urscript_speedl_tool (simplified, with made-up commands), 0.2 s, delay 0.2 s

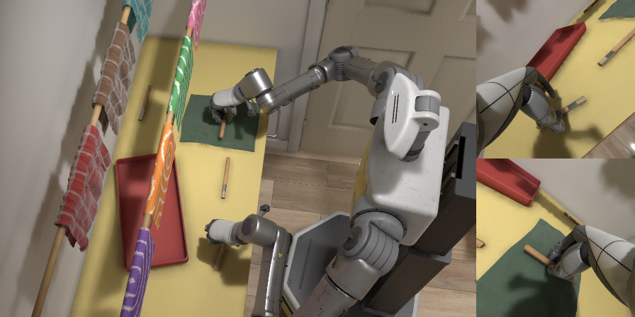R -50 1647 1039, 0 100 0, -99 0 12, 9, tips 16 35 135, 25 60 136, 6 60 135, -11 57 131. L -44 1637 600, 0 100 0, 95 0 -33, 19, tips 16 -25 122, 18 -74 124, 6 -46 80, -11 -44 71. Base. Camera 2441, 0 88 47, 100 0 0

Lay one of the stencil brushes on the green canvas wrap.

right: speedl(in_tool([0.000, -0.004, 0.023, 0.00, 0.00, 0.00]), a=5)
right: rq_move(255)
right: set_thumb([0.000, 0.000, 0.000])
right: set_index([0.000, 0.000, 0.000])
right: set_middle([0.000, 0.000, 0.000])
right: set_ring([0.000, 0.000, 0.000])
left: speedl(in_tool([-0.024, 0.003, 0.007, 0.00, 0.00, 0.00]), a=5)
left: rq_move(215)
left: set_thumb([0.001, -0.008, -0.003])
left: set_index([0.002, 0.007, 0.000])
left: set_middle([0.000, -0.004, 0.000])
left: set_ring([0.005, 0.000, 0.000])
set_base([0.000, 0.000, 0.00])
